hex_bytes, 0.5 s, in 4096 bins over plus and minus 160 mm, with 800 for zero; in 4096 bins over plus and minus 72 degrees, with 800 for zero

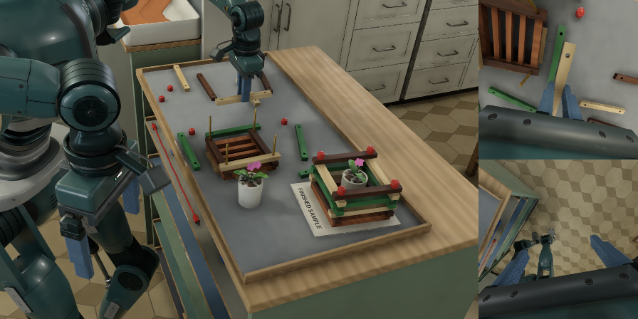R -144 490 467, 0 100 0, -32 0 -95, 110. L 43 665 1135, 1 100 1, -36 0 93, 15. Base. Camera 781, 3 61 79, 100 -5 0

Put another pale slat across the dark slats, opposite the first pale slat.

800800800800800800000A4A539719800800800FFF800800800
